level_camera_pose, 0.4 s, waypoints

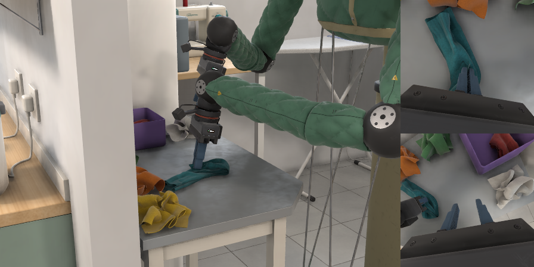R -10 404 1640, -33 94 -6, -18 0 98, 40. L -16 530 1443, -20 98 -6, -27 0 96, 4. Base. Camera 560, 0 30 96, 100 2 0
R498601660467594494482500598040 L496632611480598494473500596004 B500500500

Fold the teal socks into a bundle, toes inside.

R497601660 L497631611480598493468500595005
